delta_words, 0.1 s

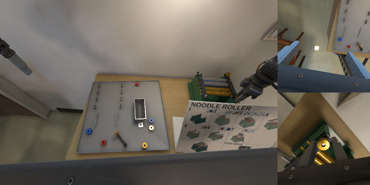R 525 523 323, 1 100 0, -59 0 -81, 37. L -420 274 277, 0 100 0, 99 0 -12, 110. Base. Head -3 56. Camera 670, 0 83 56, 100 0 0

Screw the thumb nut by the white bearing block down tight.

R near 1 ccw 17 close 25 L right 0 B500500500
